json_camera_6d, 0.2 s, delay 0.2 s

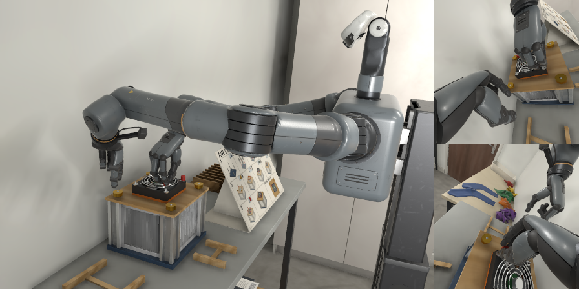R -144 100 1181, -5 96 29, -62 20 -76, 4, tips 17 36 123, 24 55 124, 6 58 124, -14 43 57. L -269 89 1081, -6 95 29, 17 30 -94, 19, tips 17 -21 124, 26 -71 126, 6 -44 75, -13 -41 66. Base. Camera 697, 6 -95 -29
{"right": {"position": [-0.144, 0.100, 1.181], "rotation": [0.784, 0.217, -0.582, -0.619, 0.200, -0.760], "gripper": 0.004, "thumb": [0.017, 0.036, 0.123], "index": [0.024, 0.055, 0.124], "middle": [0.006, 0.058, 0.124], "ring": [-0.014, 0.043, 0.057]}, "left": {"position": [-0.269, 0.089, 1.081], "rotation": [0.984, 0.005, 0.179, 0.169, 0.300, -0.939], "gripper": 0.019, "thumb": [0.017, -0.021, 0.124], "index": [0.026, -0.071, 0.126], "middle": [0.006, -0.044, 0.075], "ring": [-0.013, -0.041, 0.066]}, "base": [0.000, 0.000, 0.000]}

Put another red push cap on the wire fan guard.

{"right": {"position": [-0.145, 0.102, 1.184], "rotation": [0.780, 0.222, -0.586, -0.624, 0.194, -0.757], "gripper": 0.000, "thumb": [0.019, 0.053, 0.117], "index": [0.023, 0.048, 0.121], "middle": [0.006, 0.047, 0.119], "ring": [-0.013, 0.043, 0.057]}, "left": {"position": [-0.268, 0.088, 1.082], "rotation": [0.984, 0.005, 0.179, 0.169, 0.300, -0.939], "gripper": 0.020, "thumb": [0.017, -0.021, 0.124], "index": [0.026, -0.071, 0.126], "middle": [0.006, -0.044, 0.074], "ring": [-0.013, -0.041, 0.067]}, "base": [0.000, 0.000, 0.000]}
